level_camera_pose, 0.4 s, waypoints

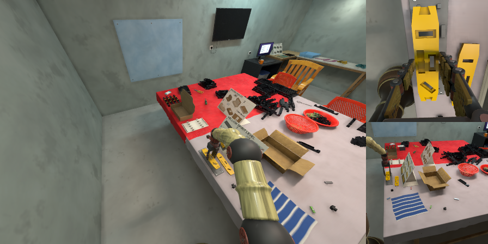R 233 901 576, -1 100 -2, 90 2 44, 49. Base. Camera 974, 0 66 75, 100 0 0
R558725394499600498590502544049 B500500500

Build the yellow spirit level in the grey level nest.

R560731395500600499589500545039 B500501500
